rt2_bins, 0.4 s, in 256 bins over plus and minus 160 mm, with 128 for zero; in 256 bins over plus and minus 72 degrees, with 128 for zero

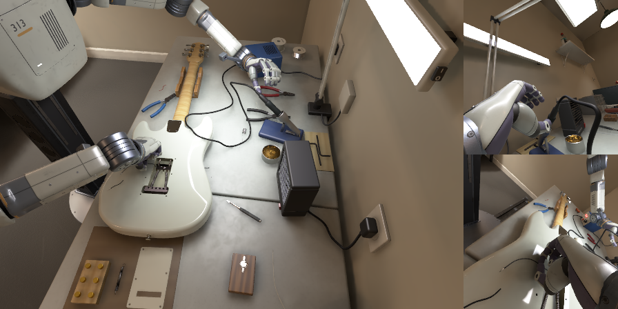R 411 -115 59, 0 0 -100, -24 97 0, 0, tips 17 40 106, 20 50 107, 7 44 65, -10 43 58, -21 41 52. L 685 233 157, 42 -84 -35, -49 11 -86, 40, tips 15 -20 124, 21 -75 125, 4 -76 125, -13 -75 122, -28 -77 109. Base. Camera 806 -482 716, -19 58 -79, 95 31 0

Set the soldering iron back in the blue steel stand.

0 128 128 128 128 128 128 255 128 128 128 128 128 128 128 128 128 128 128 128 128 128 128 147 109 114 122 139 116 156 128 130 128 128 128 128 128 129 128 128 128 128 128 129 128 128 128 128
